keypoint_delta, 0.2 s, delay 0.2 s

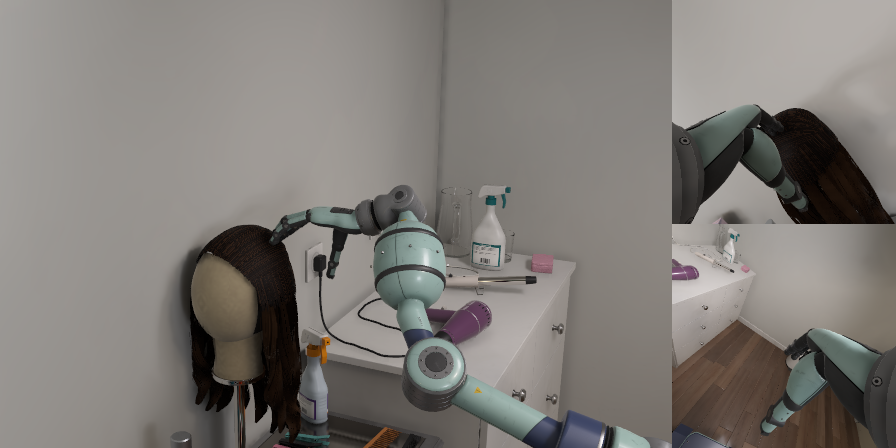R 747 479 1336, 0 100 0, 43 0 90, 96, tips 15 -12 123, 21 106 124, 4 106 125, -13 107 122. L -52 510 1544, -50 85 14, 83 52 -21, 96, tips 15 12 123, 21 -105 125, 4 -107 125, -13 -107 122. Camera 1743, 0 28 96, 100 -1 0

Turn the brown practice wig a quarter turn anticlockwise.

R498500502500501500500501500 L495507505505500496503505500t500500500i500498499m504503501r500500500
